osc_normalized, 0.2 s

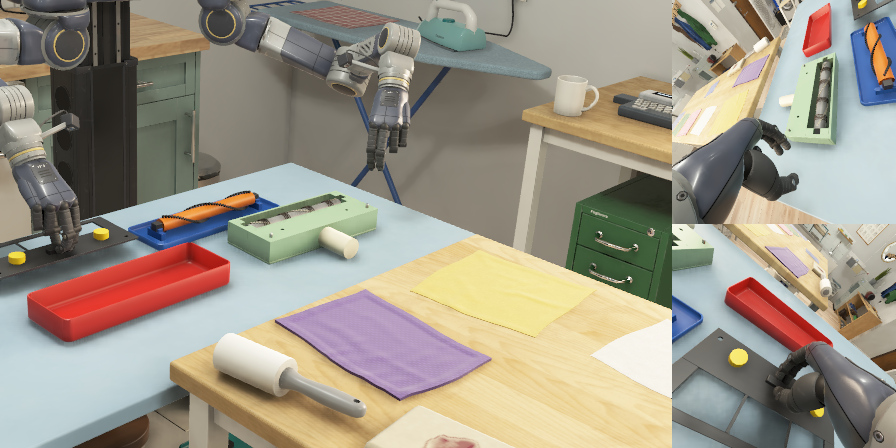R 456 -436 48, 1 2 -100, 100 3 1, 7, tips 15 38 124, 24 60 125, 7 60 125, -10 43 56, -22 42 51. L 585 187 110, 0 1 -100, -61 79 1, 36, tips 15 -22 124, 24 -72 125, 6 -72 126, -10 -40 66, -21 -39 59. Base. Camera 1862 -1255 768, -64 67 -38, 70 71 7

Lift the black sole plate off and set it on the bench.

[-0.001, -0.002, -0.099, 0.000, 0.000, 0.000, 1.00, 0.000, 0.000, 0.000, 0.000, 0.000, 0.000, 0.000, 0.000, 0.000, 0.000, 0.000, 0.000, 0.000, 0.000, 0.000, 0.002, 0.000, -0.001, 0.000, 0.000, 0.000, 0.27, 0.000, 0.000, 0.000, 0.000, 0.000, 0.000, 0.000, 0.000, 0.000, 0.000, 0.000, 0.000, 0.000, 0.000, 0.000, 0.000, 0.000, 0.000]
